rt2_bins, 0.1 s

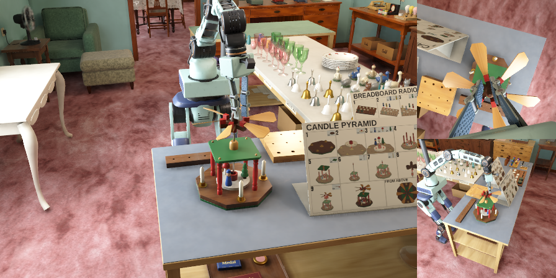R 704 16 308, 11 8 -99, 51 -86 -1, 21. Base. Camera 1824 -276 794, -88 14 -45, 17 99 -2

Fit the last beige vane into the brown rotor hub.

0 117 127 139 126 130 128 216 128 128 128
